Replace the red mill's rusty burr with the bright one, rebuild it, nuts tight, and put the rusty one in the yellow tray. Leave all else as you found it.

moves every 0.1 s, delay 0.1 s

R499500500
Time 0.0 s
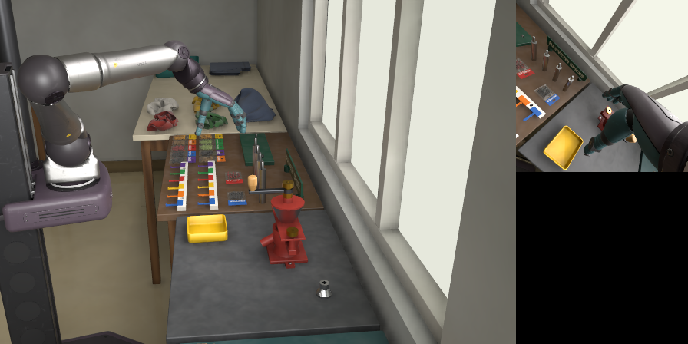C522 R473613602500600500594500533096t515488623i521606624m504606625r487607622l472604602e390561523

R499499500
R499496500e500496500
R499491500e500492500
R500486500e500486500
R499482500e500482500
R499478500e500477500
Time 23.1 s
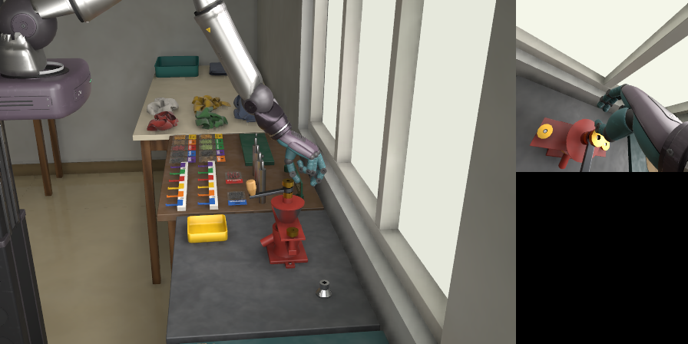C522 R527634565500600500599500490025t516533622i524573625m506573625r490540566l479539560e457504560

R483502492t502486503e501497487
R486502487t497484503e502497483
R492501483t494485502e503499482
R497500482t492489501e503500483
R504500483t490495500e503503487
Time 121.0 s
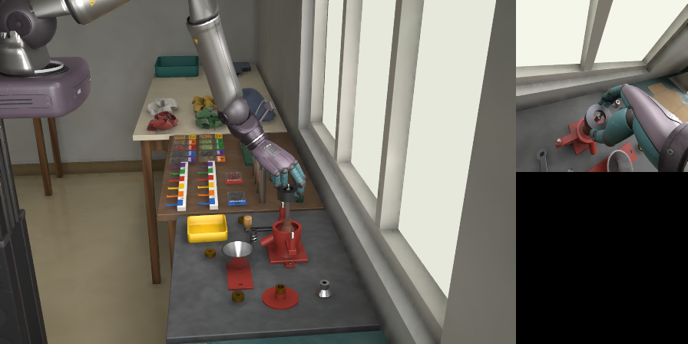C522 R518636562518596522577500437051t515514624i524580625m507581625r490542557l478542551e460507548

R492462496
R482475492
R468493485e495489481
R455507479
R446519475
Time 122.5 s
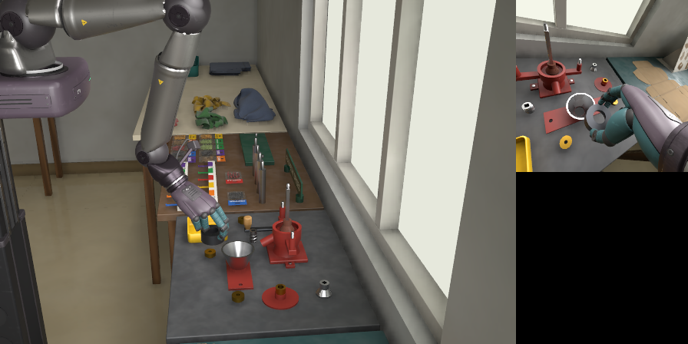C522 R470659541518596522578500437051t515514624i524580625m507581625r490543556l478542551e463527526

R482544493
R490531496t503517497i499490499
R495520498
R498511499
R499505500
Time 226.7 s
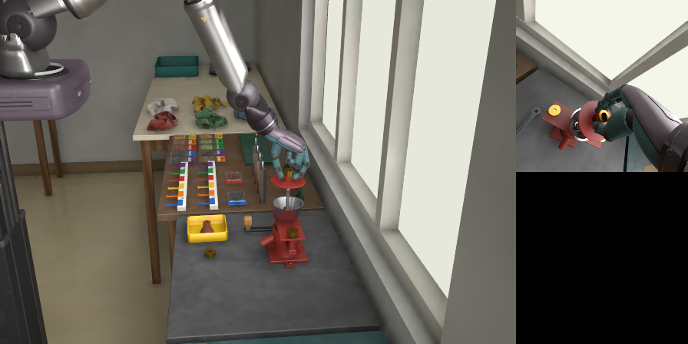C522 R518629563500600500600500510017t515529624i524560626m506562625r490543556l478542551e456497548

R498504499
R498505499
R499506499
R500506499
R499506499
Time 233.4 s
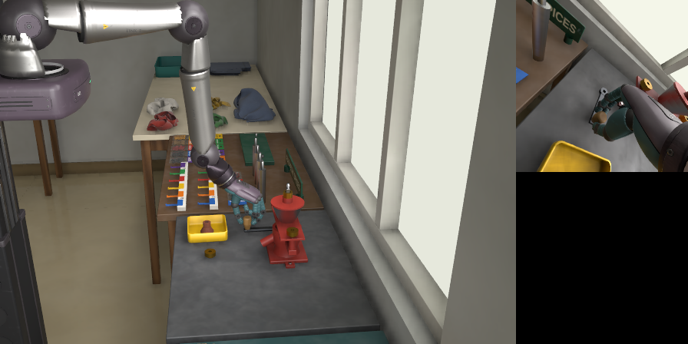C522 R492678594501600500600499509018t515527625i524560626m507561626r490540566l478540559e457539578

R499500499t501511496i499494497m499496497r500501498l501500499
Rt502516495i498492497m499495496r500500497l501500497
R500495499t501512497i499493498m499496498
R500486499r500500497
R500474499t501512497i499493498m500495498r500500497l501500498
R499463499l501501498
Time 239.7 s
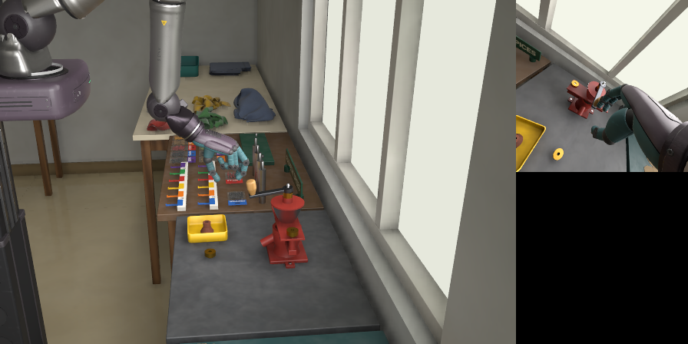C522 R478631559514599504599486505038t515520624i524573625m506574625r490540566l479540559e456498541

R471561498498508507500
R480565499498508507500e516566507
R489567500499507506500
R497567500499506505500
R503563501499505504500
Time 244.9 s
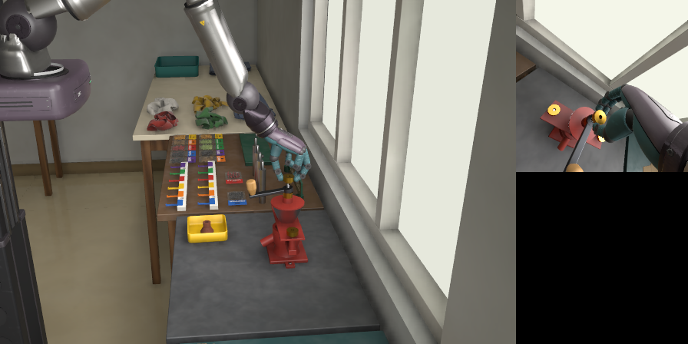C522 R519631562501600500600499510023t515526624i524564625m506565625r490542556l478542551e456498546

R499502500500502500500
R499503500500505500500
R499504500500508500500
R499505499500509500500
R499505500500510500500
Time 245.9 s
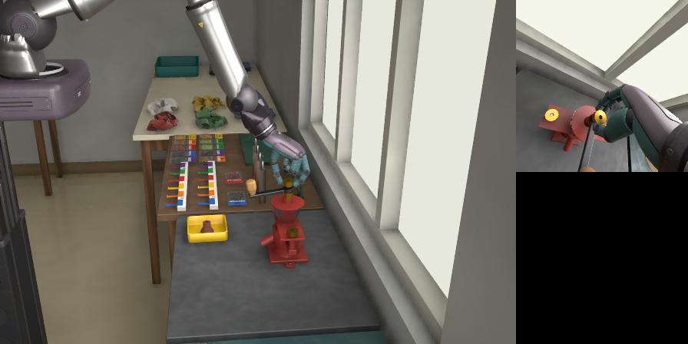C522 R518634563500600500599500487023t514526624i524564625m506565625r490542556l478542551e456501560

R499499499
R499499499
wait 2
Rt502506499i499497499m500497499
Rt500499500i500499500m500499500
Rt500498500i500502500m500502500
Rt500496500i500504500m500504500
Rt501494500i500509500m500508500r500499502l500499501
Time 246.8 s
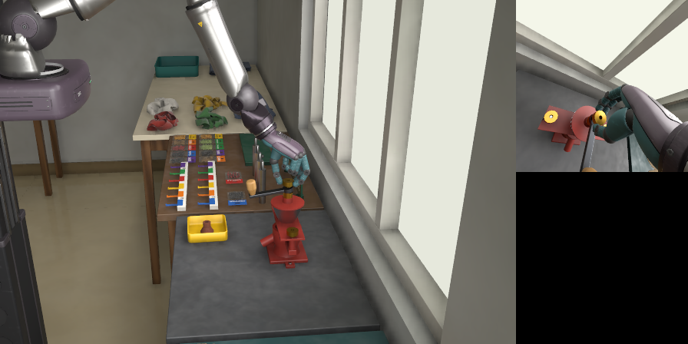C522 R519634563500600500599500485025t513524624i524564625m506566625r490542556l478542551e455501564

Ri500508500l500499504
Rt501498500r500499506l500499503
Rl501499505
R504500501500499500500t501501500l500500503
R512500504500496500500r500500502l500500503
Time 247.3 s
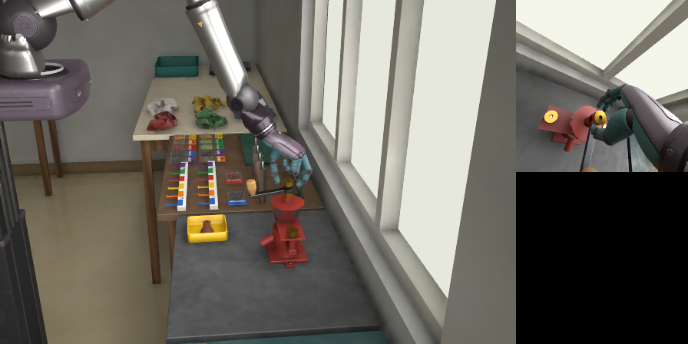C522 R518634563500600500599500485039t514519624i524573625m506573625r490540561l478540555e455501564

R517500506501495500500r500500502l500500502
R518500506r500500502
R517499503t501505500r500500502
R517499498t501508500r500500502l501500501
R516499492t499511499
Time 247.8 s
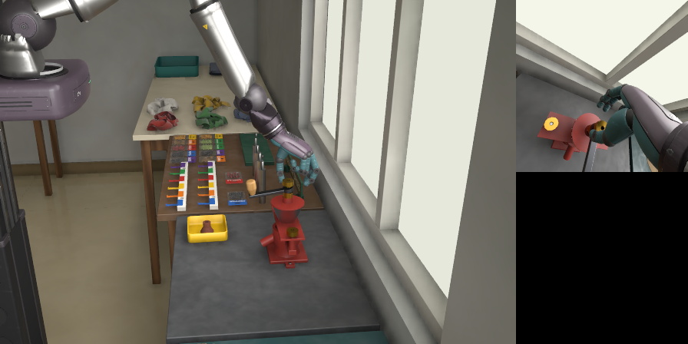C522 R524634565499600500599501489046t516512625i524573625m506573625r490540565l478540558e456504564

R512499485t497513499l500499501
R506499481t495512499
R498499479t492509499
R492500481t489504499
R485501486t490498500l501500500
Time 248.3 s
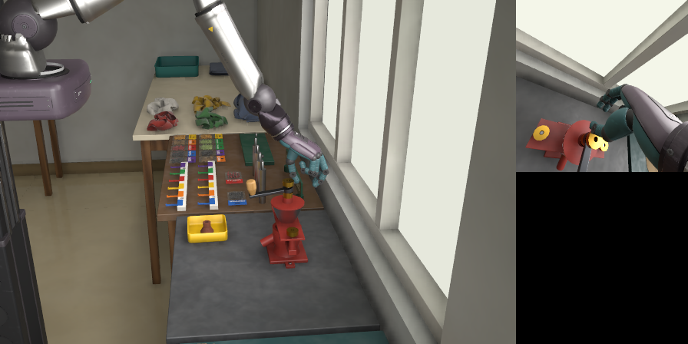C522 R529634562500600501599500489030t520528624i524573625m506573625r490540566l478539560e457505561

R482501494t493494500
R482500501t497491501
R485500507t500489501
R488500512t503488502
R493501515t505489502
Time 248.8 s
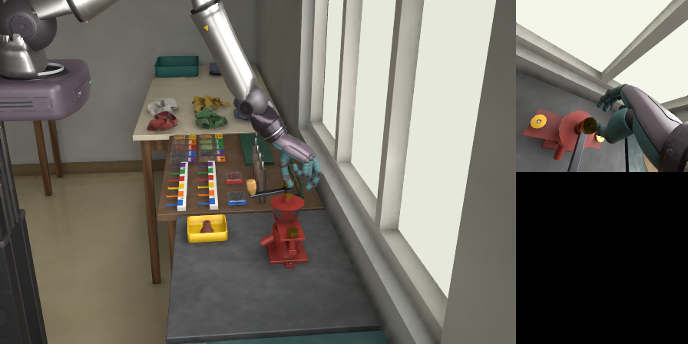C522 R524634559500600500599500489031t508527623i524573625m506573625r490540566l479539560e457502556

R499500516500500500500t508492502
R505500515t510497501
R510500512t511502501
R514499507t510506500
R516499500t507510500
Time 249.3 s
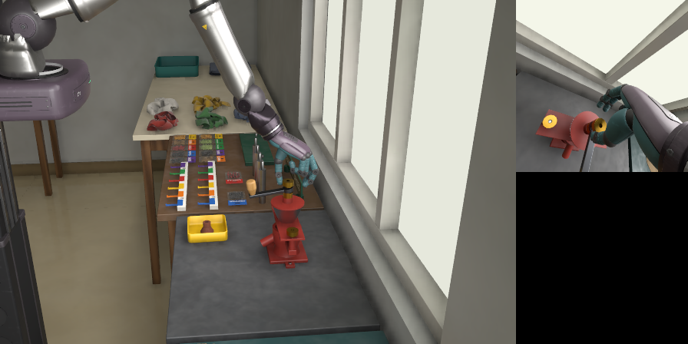C522 R523634564499600500599501490048t513510625i524573625m506573625r490540566l479539560e456503562

R515498493t503512499
R510499486t499511499
R505499482t496509499
R498499480t494507499
R492499482t491502500
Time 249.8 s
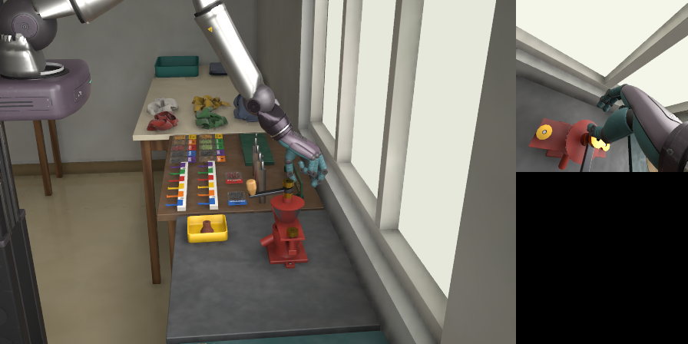C522 R528634563500600500599500489035t524523624i524573625m506573625r490540566l479539560e457505563

R486500486t489498500
R482501493t490493501
R481502500t492489501
R483502507t495486502e499497498
R487502512t499484502
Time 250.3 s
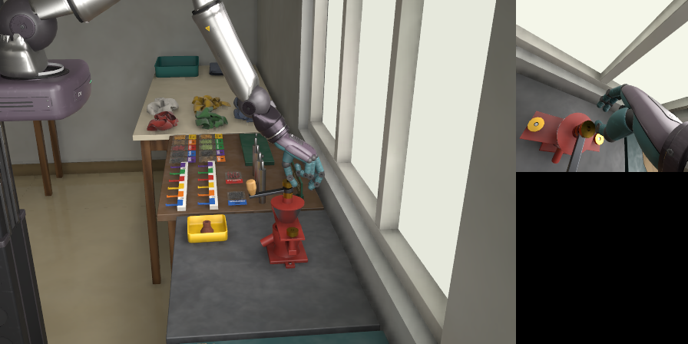C522 R525634558500600500599500489026t512532622i524573625m506573625r490540566l479539560e457503557

R492501516t503485502
R498501517t506489502
R504500515t509494502
R510500512t511500501
R513499505t508505501
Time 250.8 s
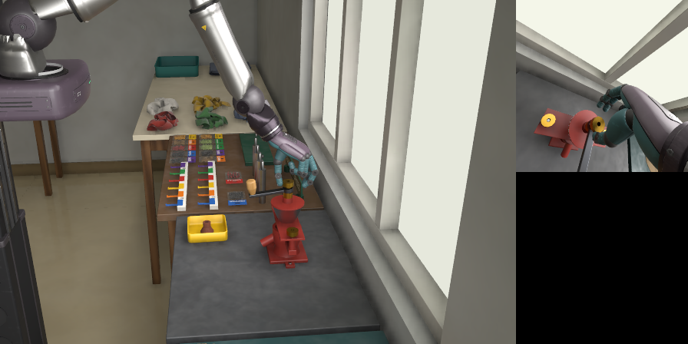C522 R522634563500600500599500490048t510510625i524573625m506573625r490540566l479539560e456503560

R515499499t505508500
R513499492t502510500
R510499487t499512499
R505499483t496514499
R499499480t493513498
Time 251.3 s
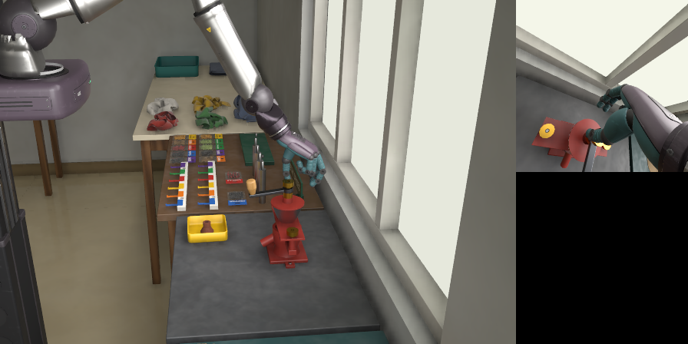C522 R527634565500600500599500489046t523513625i524573625m506573625r490540566l479539560e457505563

R493500480t491510499
R486500483t489503499
R482501491t487496500
R481502500t489491501
R483502507t492487502
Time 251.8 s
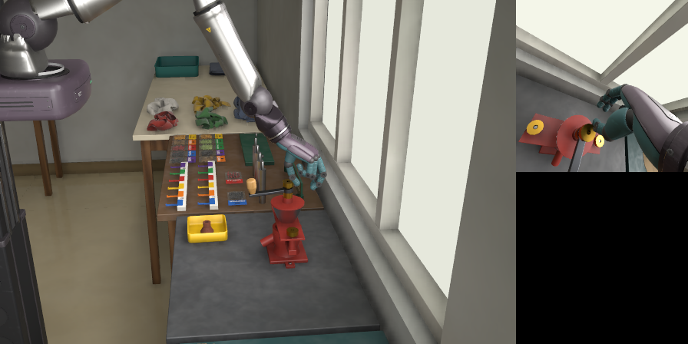C522 R526634558500600500599500489025t517533622i524573625m506573625r490540566l479539560e458504556

R486502512t496485503
R491501515t501485503
R497502516t505487502
R504501515t509492501
R509500513t512498501
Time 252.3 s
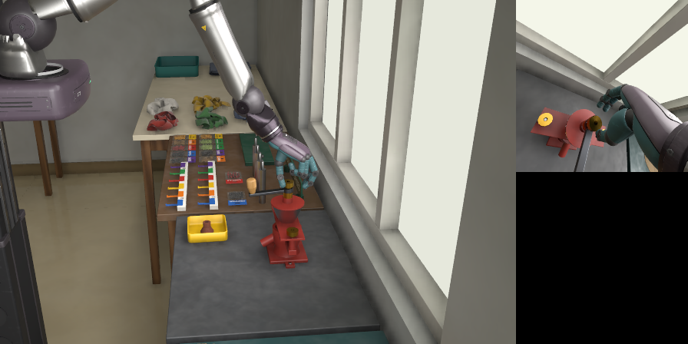C522 R522634562500600500599500489042t504516624i524573625m506573625r490540566l479539560e457503558

R513499507t512504501
R515499501t511509501
R514499494t507513500
R511499487t502515499
R505499483t498515499
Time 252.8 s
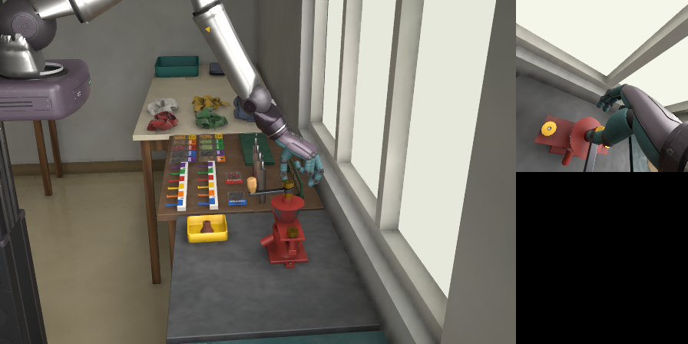C522 R527634565500600500599500490048t521510625i524573625m506573625r490540566l479539560e456505563

R499499480t495512499
R493500481t493508499
R486501485t490502500
R482501492t488496501
R481501500t489491501
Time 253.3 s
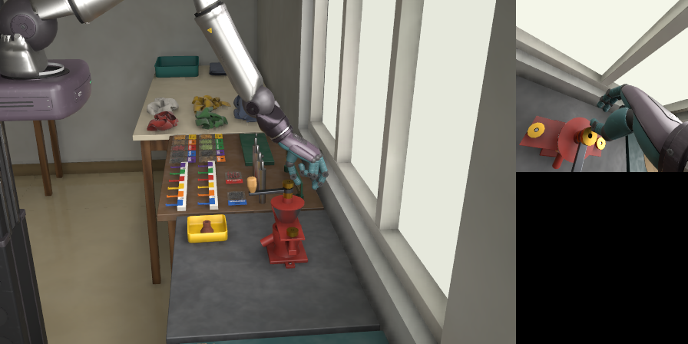C522 R528634559500600500599500489026t522532622i524573625m506573625r490540566l479539560e458504557

R479501507t491487502
R477501513t496484502
R478501515t500483503
R484501512t505486502
Rt506494501
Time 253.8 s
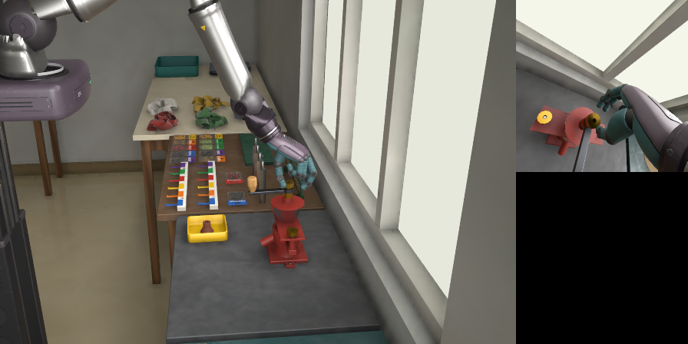C522 R520634561500600500599500489037t508521624i524573625m506573625r490540566l479539560e457502556

R497500500t505502500
Rt504505500
hold
R500499500
R507500503
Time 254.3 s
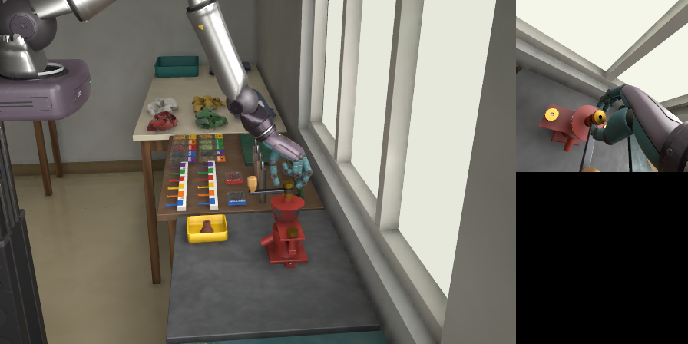C522 R518634563500600500599500489039t515519625i524573625m506573625r490540566l479539560e456502558

R515500506
R519501508
R519500507
R519499503t501506499
R519499497t500510499
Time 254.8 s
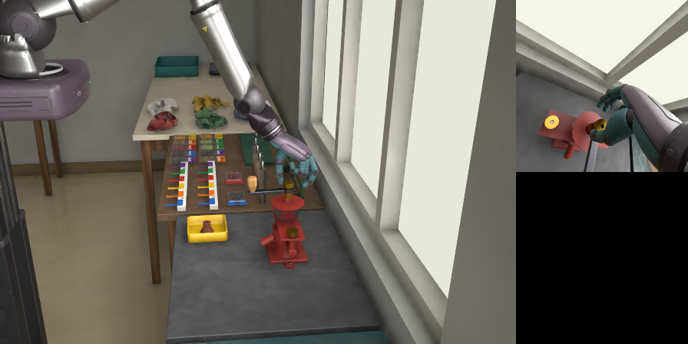C522 R523635565499600500599501489045t515513625i524573625m506573625r490540566l479539560e456504562

R516499488t499511499
R511499481t497511499
R503498477t495508499
R494499477t493504499
R486500482t493500500
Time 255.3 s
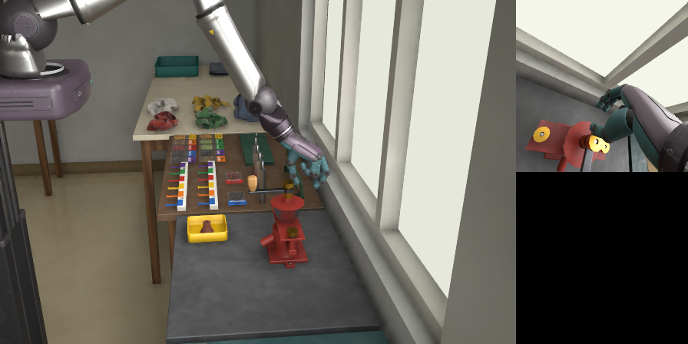C522 R530635562500600500599500489032t519526624i524573625m506573625r490540566l479539560e457506561

R481500490t495496500
R481500500t497494501
R482500506t499492501e499495496
R487500511t502492501
R491500514t504491501
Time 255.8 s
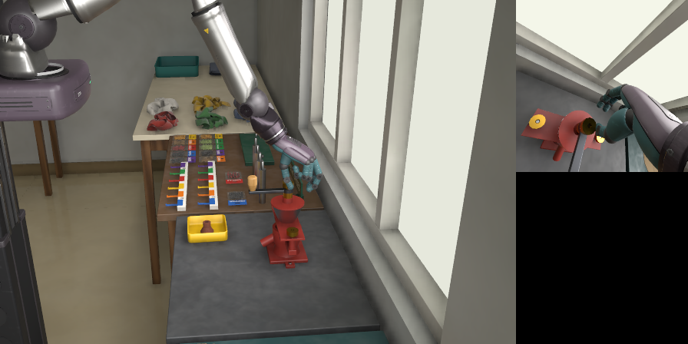C522 R524635558500600500599500489031t509527623i524573625m506573625r490540566l479539560e458503555

R497499517t507492501
R502499518t510495501
R508499516t512499501
R514499512t511504501
R517499504t507507500
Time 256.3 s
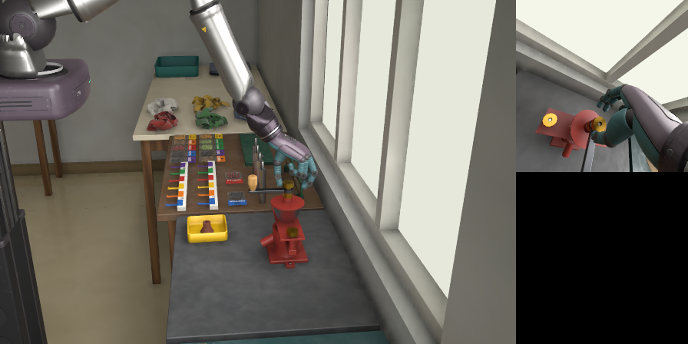C522 R522635564500600500599500490046t514512624i524573625m506573625r490540566l479539560e457504560

R518499497t503508500
R514499489t500507500
R510498483t497505500
R501499480t495504500
R493499479t493501500
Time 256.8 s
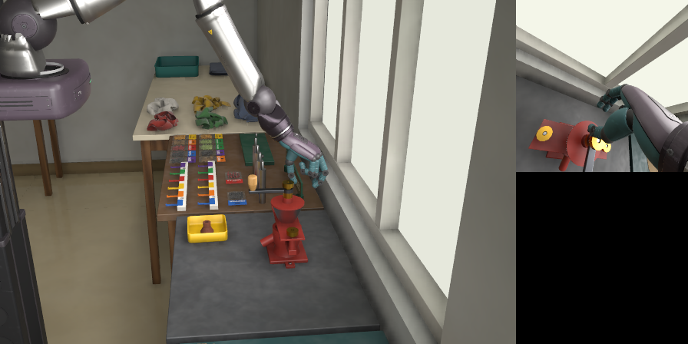C522 R529635564500600500599500489037t522522625i524573625m506573625r490540566l479539560e457506562

R485500483t492499500
R480500489t492495500
R479501498t492491500
R480501507t495488501
R479501513t499488501
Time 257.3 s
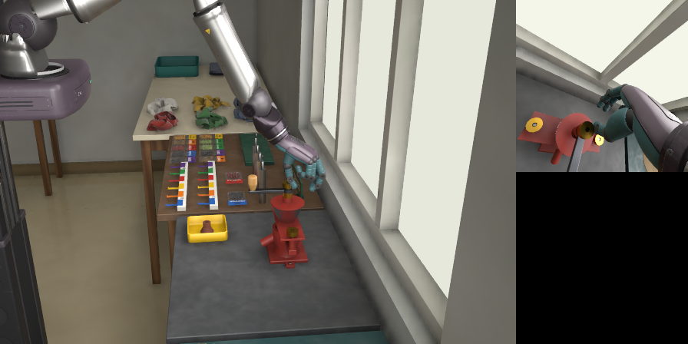C522 R525634558500600500599500489030t512528623i524573625m506573625r490540566l479539560e458504554

R479500516501499500500t502490501
R483500513503495500500t505493501
R490499506505490500500t505499501
R496499500508487500500t503503500
R499499497509485500500t502507500i500496500m501495500
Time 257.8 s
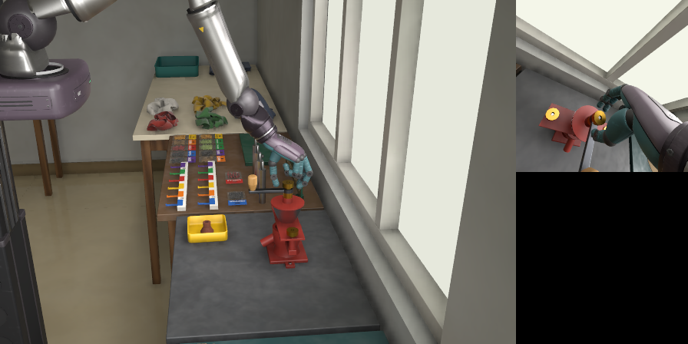C522 R518635563500600502600500494043t513515625i524573625m506573625r490540566l479539560e458502550

R499499497509485500500t501507500
R500498498509486500500t500506500i500496500m500495500
R500497498507490500500t500505500i500495500m500495500
Rt500505500m500495500
Rt500505500i500495500m500495500
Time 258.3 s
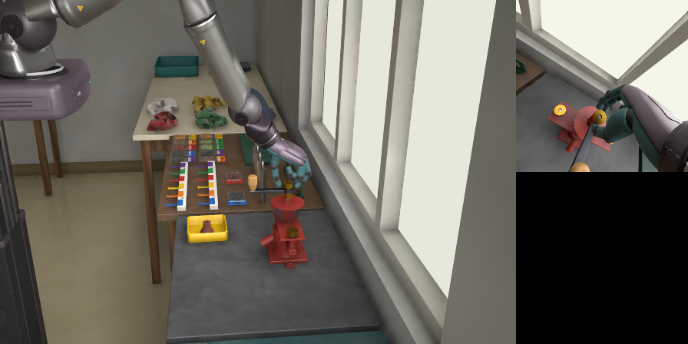C522 R518635562498599514599501514029t515524625i524568625m506568625r490540566l479539560e458506524

Rt500500499i500495500m500499500
Rt500506499i499498500m500496499
Rt501518495i498493498m499491496r500500498l500500498
Rt503529491i498489496m499486494r500500497
Rt502523493i499490497m499489495l501500497
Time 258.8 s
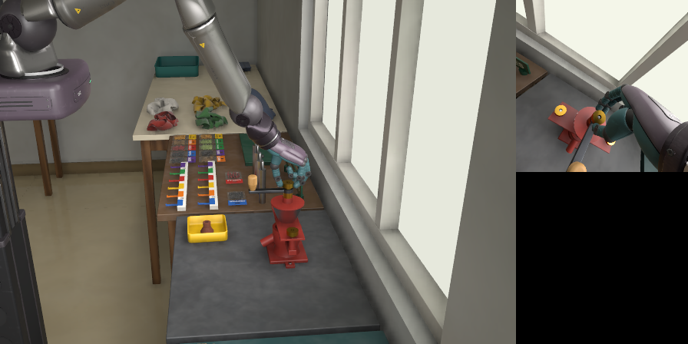C522 R518635562497599515599500515024t515526624i524565626m506565626r490540566l479539559e457507521

R499499501t502523493i499490497m500489496r500500497
R499499501r500500497l501501497
Ri498489497m500489496
Rt502524492m500488495r500500497l500500498
Rl500500498
Rr500501497l500500498
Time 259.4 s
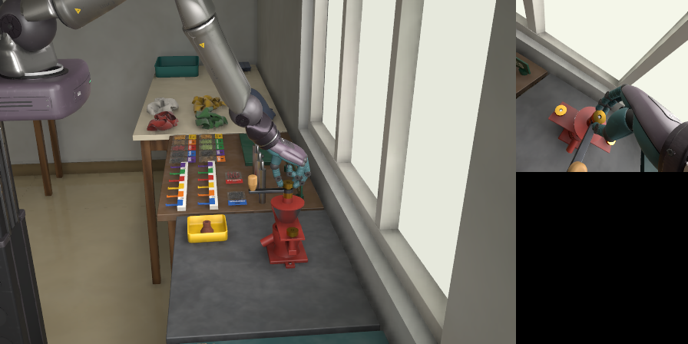C522 R518635562497599515599500515022t515527624i524564625m506564625r490540560l479540554e457507522

Rt502527491i498488496m499487495l500501498
R498499500500503500500t503531488i498486495m499485493r500501498l500501498
R498499501500510500500i498485495
R498499500500517500500t503531488m500485493r499501499l500501499
R498499500500521500500t503528490i498487495m500486494r499501499
R498499500500523500500t505530488i497486494m500484493
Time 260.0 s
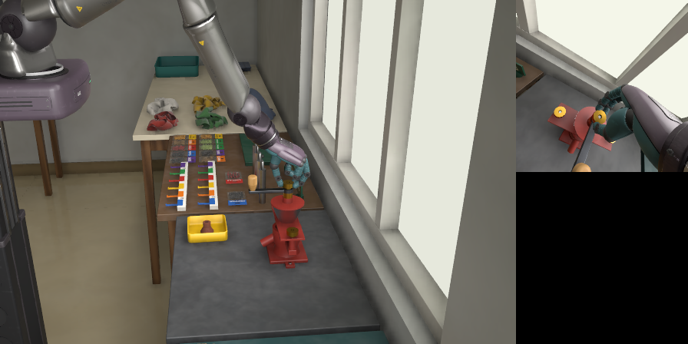C522 R518635562499599515600500506021t514528624i524564625m505564625r490541557l479541551e458506526

R498499500499523500500
R498499499499523500500e500494546
R498499499499523499500
R498499499500524499500
R498499499500524500500
